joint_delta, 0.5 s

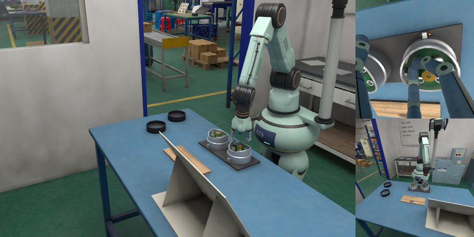R joints -19 24 126 -12 34 -21, 333 97 75, -11 -13 -99, 63 76 -17, 49, tips 0 -85 146, 6 1 145, -7 1 145. Torso joints 313. Base. Camera 1201 1089 749, -44 -81 -39, -88 48 0

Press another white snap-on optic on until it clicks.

R503519501493484501507t500500500i492512501m512510499 T499 B500500500
